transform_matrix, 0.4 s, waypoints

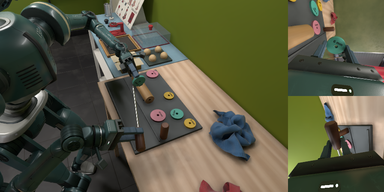R 466 -107 126, 83 42 -37, -38 -7 -92, 29. L 427 165 143, 53 -83 -17, -17 -30 94, 57. Base. Camera 530 -461 655, -9 71 -70, 99 13 1
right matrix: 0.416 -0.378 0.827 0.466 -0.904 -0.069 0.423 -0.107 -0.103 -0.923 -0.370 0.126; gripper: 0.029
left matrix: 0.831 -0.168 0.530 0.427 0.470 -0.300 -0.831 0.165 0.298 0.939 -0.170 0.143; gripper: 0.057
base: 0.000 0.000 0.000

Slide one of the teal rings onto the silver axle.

right matrix: 0.387 -0.193 0.902 0.469 -0.917 0.027 0.399 -0.126 -0.101 -0.981 -0.167 0.137; gripper: 0.018
left matrix: 0.804 -0.530 0.270 0.395 0.173 -0.226 -0.959 0.145 0.569 0.818 -0.090 0.145; gripper: 0.048
